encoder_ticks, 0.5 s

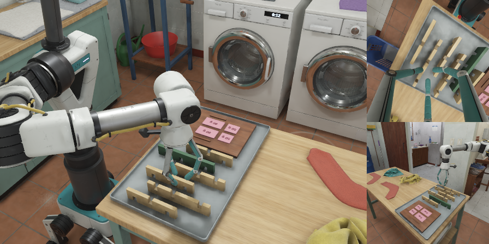R joints 126 43 -111 98 -72 85 142, 549 -150 110, 0 0 -100, 3 100 0, 30, tips 0 -21 200, 18 11 200, -18 11 200. Torso joints 217. Base. Camera 902 -744 857, -38 68 -62, 89 46 -4
3483,2539,784,3164,1229,3015,3668,30,0,-21,200,18,11,200,-18,11,200,217,0,0,2048

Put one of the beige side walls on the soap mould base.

3446,2552,769,3186,1194,2976,3679,30,0,-21,200,18,11,200,-18,11,200,218,0,0,2048
